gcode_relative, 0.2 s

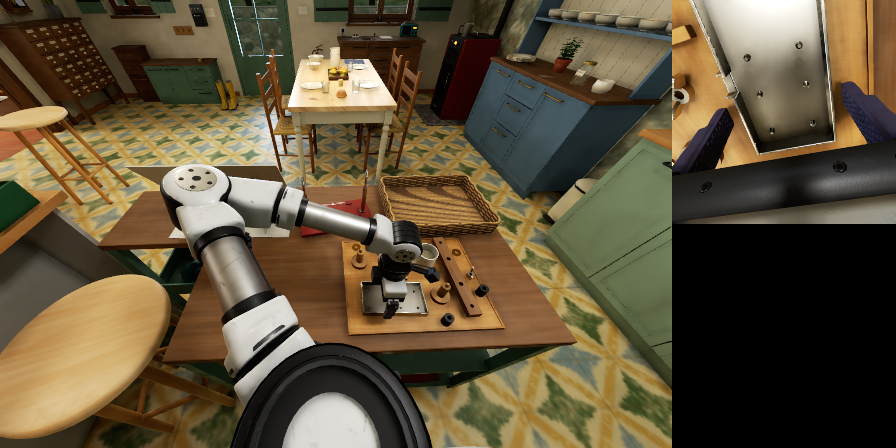R 517 -145 44, 0 0 -100, -100 6 0, 103. Base. Camera 250 -4 608, 68 -3 -73, -4 -100 0

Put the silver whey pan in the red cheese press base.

G91 G1 X-0.1 Y0.1 Z-12.2 A0.1 B0.1 C0.0 S63.0
